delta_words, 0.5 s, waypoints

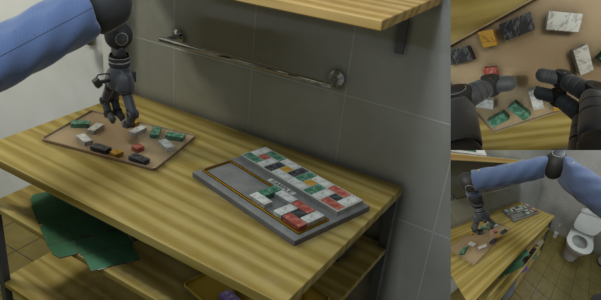R -272 726 1617, 0 100 0, -62 0 79, 26, tips 0 -25 159, 15 23 160, -15 23 160. Base. Camera 793, 2 44 90, 100 -5 0

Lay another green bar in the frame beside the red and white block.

R left 128 down 17 away 90 cw 26 close 1t500500500i500500500m500500500 B500500500
